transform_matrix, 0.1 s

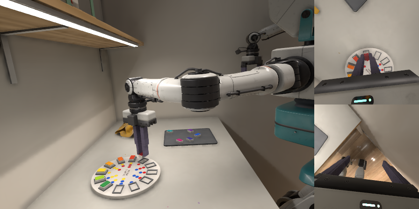R 407 -169 997, 0 0 -100, 0 -100 0, 128. L 374 576 832, 0 0 -100, -93 -37 0, 19. Camera -257 863 1165, 84 -49 -21, -52 -85 -8
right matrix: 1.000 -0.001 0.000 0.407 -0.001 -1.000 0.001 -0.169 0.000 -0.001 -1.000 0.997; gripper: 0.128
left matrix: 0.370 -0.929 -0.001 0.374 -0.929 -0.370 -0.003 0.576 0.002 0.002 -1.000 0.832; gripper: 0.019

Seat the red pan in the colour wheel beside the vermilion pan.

right matrix: 1.000 -0.003 -0.001 0.407 -0.003 -1.000 0.001 -0.169 -0.001 -0.001 -1.000 0.997
left matrix: 0.370 -0.929 -0.001 0.374 -0.929 -0.370 0.001 0.577 -0.001 0.000 -1.000 0.828; gripper: 0.013
